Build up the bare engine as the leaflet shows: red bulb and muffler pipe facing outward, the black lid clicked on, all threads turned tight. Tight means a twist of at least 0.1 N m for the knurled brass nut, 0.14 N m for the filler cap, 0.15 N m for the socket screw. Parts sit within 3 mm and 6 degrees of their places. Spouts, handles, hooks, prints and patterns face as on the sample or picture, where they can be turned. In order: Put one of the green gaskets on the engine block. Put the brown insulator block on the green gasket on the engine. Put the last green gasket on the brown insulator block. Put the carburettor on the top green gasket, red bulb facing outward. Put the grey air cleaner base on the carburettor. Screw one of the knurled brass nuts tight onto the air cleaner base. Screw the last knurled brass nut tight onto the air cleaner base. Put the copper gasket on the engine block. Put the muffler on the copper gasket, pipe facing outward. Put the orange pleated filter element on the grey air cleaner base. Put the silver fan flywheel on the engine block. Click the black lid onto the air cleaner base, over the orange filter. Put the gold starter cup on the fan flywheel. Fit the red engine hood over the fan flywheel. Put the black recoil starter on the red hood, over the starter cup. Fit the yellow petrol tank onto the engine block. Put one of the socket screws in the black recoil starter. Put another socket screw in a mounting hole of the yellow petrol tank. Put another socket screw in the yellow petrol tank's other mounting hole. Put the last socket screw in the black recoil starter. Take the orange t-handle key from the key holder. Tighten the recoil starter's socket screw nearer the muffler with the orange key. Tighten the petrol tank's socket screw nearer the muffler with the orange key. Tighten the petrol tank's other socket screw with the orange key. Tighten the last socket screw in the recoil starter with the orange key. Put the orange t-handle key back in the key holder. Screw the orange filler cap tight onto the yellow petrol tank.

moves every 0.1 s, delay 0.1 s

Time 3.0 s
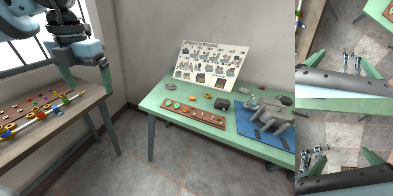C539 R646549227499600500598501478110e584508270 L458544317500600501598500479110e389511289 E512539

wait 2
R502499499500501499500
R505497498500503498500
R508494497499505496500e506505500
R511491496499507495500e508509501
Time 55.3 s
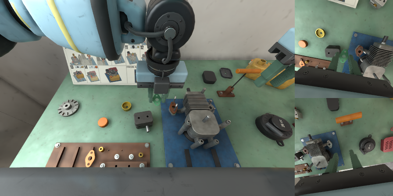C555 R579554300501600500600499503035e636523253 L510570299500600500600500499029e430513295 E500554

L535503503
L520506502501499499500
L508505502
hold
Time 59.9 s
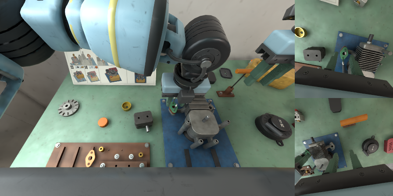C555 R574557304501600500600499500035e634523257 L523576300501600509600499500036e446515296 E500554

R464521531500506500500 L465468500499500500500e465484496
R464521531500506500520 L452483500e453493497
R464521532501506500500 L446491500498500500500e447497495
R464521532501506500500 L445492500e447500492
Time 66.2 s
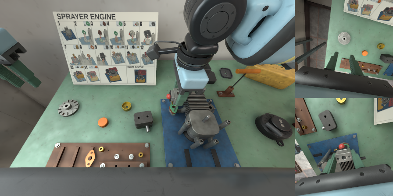C555 R523569299501600499498501600043e599524290 L420553300500600501600500500036e363521252 E500554

hold
R500501501501500500500
R500503501
R500504500
R500504500
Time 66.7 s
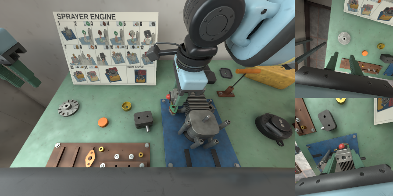C555 R523570299501600500498500600043e599525290 L420553300500600501600500500036e363521252 E500554

R500503500
R500503500
hold
hold
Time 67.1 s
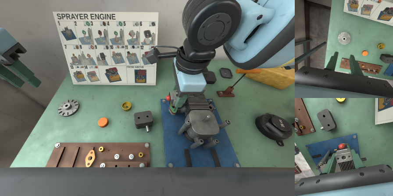C555 R523572299501600500498500600043e599526290 L420553300500600501600500500036e363521252 E500554

hold
R500507500
R500516500500499500500
R500519500
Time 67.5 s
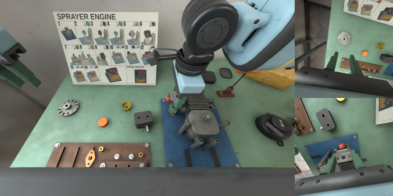C555 R523574299501600500498500600043e599526290 L420553300500600501600500500036e363521253 E500554

R500518500
R500513500
R500508500500500500510
R500504500500500501507
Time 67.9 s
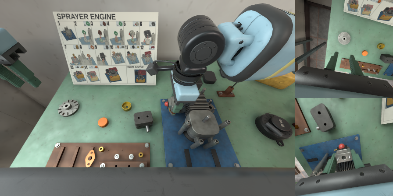C555 R523581299501600500497500600043e599531291 L420553300500600501600500500036e363521252 E500554

hold
hold
hold
hold
R500486500
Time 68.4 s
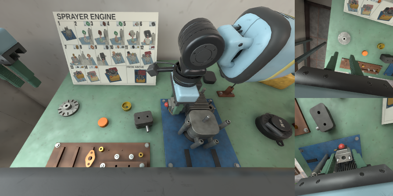C555 R523582299500600500497500600050e600532290 L420553300500600501600500500036e363521252 E500554

R502473501500501500500
R510466508500507500500e506480494 Le500500500
R522466517500515500500e514480489
R536477527500523500500
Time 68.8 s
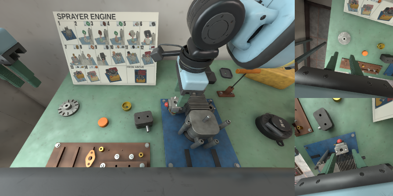C555 R526570302500600500505500600050e601526289 L420553300500600501600500500036e363521253 E500554

R546490534499528500500
R549496537499531500500
R549499536500531500514
R548504536500531499500e518501486
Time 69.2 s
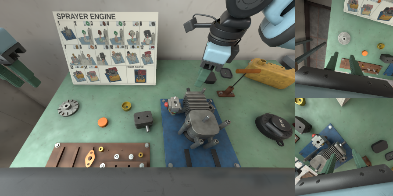C555 R545565317500600499546501589050e611525282 L420553300500600501600500500036e363521252 E500554

R548509536500530499500
R546515536501530499500
R546521535501529499500
R545522534501529500500
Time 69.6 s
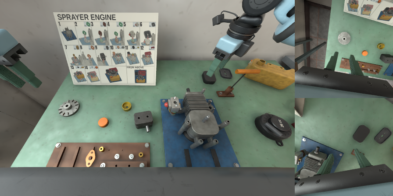C555 R566571333501600499581500559064e618527278 L420554300500600501600500500036e363521252 E500554

R545523534500529500500
R545523534500529500500e497507504
R545523535501529499500e493505507
R544524534501528499500
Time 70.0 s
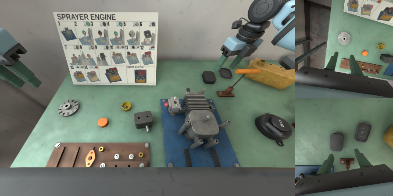C555 R586580347500600499598500519064e618531278 L420553300500600501600500500036e363521252 E500554

R541525531501526500500
R529522523501519500500
R515516514500511499500
R505508506
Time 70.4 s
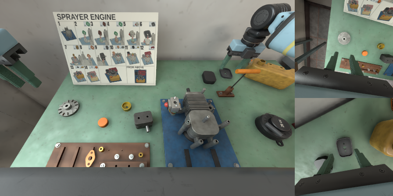C555 R601590359500600499599500485064e613536282 L420553300500600501600500500036e363521252 E500554

R501503502501501500500
R500500500501500500500
hold
R499501501
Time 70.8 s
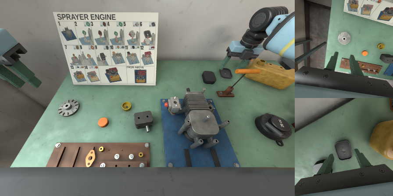C555 R602591360500600499598499482064e612537283 L420553300500600501600500500036e363521253 E500554

R499509501
R499517500
R500516500
R500510500
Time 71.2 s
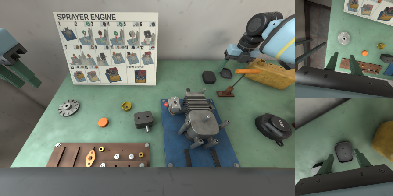C555 R601596360501600499598499483064e612538284 L420553300500600501600500500036e363521252 E500554

hold
hold
R500500500500500500460
R500501500500500500460
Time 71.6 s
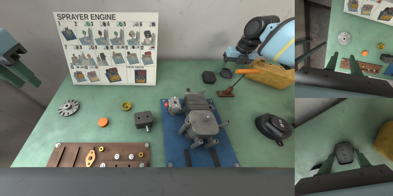C555 R601598360500600499598499483064e612540284 L420553300500600501600500500036e363521252 E500554

R500501500500500500460
R500501500500500500490
R500501500500500500490
R500501500500500500490
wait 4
R500490499
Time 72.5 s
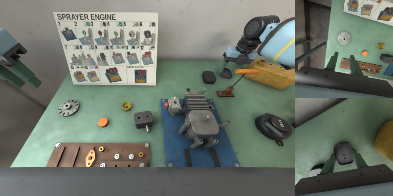C555 R601598360500600499598499483052e612540284 L420553300500600501600500500036e363521253 E500554

R500478496
R498465488e513481489
R496458479
R496455473
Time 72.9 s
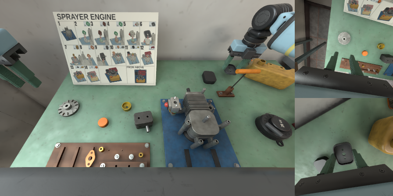C555 R601587356501600500598499483052e614535281 L420553300500600501600500500036e363521252 E500554

R496457471
R496457471
R496458471
R495462468e514487481
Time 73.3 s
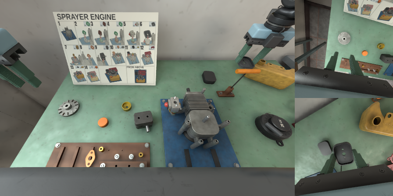C555 R599568344501600500598499483052e623528273 L420553300500600501600500500036e363521252 E500554

R494468463499500501500e516488477
R494481456
R494494451
R493502450
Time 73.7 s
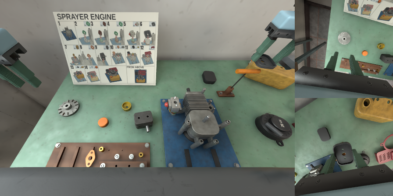C555 R597556327501600500598499483052e630524263 L420553300500600501600500500036e363521253 E500554

R493507450
R493516453
R494526456
R494531459
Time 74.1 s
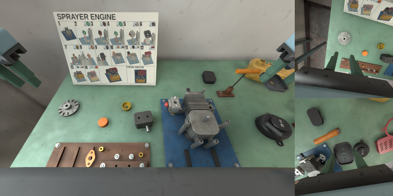C555 R594561305501600500598499483052e639528249 L420553300500600501600500500036e363521253 E500554

R495532460
R495531460500500500500
R495530462
R495523471
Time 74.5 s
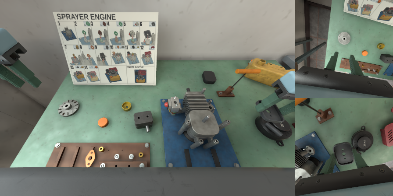C555 R592575288501600500598499483052e644534234 L420553300500600501600500500036e363521252 E500554

R497514482
R499506492
hold
R500500500
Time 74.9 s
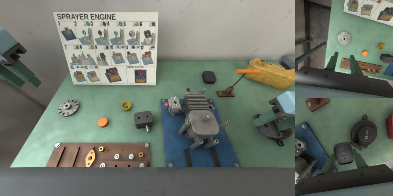C555 R591580281501600500598499483052e645536227 L420553300500600501600500500036e363521252 E500554

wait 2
B496504500
B490511500
B484519500
B479526500
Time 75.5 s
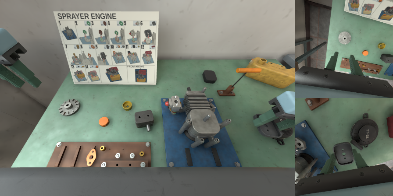C555 R591581281500600499598500483052e645536226 L420553300500600501600500500036e362521252 E500554

B475530500
B473531500
B473530501
B476528501
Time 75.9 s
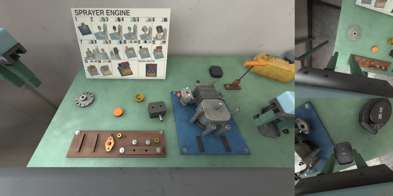C555 R591580281501600500598499483052e645536227 L420553300500600501600500500036e363521252 E500554

B480524500
B486517500
B492509500
hold
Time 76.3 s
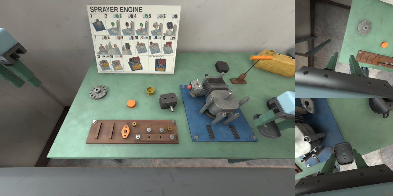C554 R591580281501600500598499483052e646536227 L420553300500600501600500500036e364521253 E500554

hold
hold
hold
hold
